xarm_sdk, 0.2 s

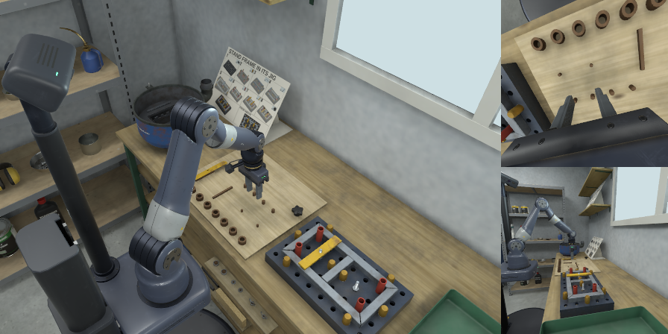R 487 102 112, 0 -8 -100, 0 100 -8, 42. Base. Camera -157 -660 1169, 46 56 -68, 78 -63 1
arm.set_servo_cartesian([486.9, 102.2, 112.1, -175.4, -0.2, -179.9])
arm.set_gripper_position(323)
base.move(0.0, 0.0, 0.0)

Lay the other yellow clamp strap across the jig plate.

arm.set_servo_cartesian([483.6, 155.2, 111.4, -174.7, -0.2, -179.9])
base.move(0.0, -0.1, 0.0)
